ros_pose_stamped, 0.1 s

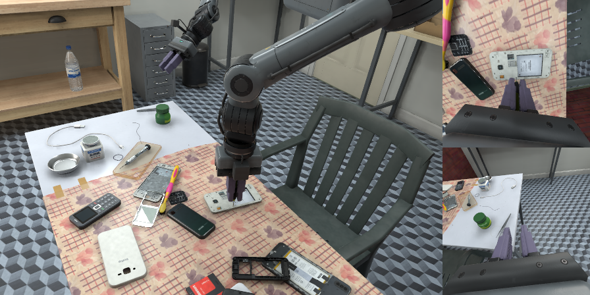R 454 -264 120, 77 28 -57, 35 -94 0, 22. L 482 367 49, 0 0 -100, -96 28 0, 10. Base. Camera 782 882 579, -37 -74 -56, -91 41 5
right_pose: {position: {x: 0.4543, y: -0.2642, z: 0.1201}, orientation: {x: -0.873, y: -0.158, z: -0.454, w: 0.081}}
right_gripper: {position: 0.0220}
left_pose: {position: {x: 0.4825, y: 0.3670, z: 0.0490}, orientation: {x: 0.598, y: -0.802, z: 0.001, w: 0.001}}
left_gripper: {position: 0.0100}
base: {forward: 0.0000, left: 0.0000, turn_left: 0.000}

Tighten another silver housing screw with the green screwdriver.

right_pose: {position: {x: 0.4539, y: -0.2647, z: 0.1200}, orientation: {x: -0.873, y: -0.159, z: -0.454, w: 0.081}}
left_pose: {position: {x: 0.4815, y: 0.3666, z: 0.0470}, orientation: {x: 0.597, y: -0.803, z: 0.001, w: 0.001}}
left_gripper: {position: 0.0000}
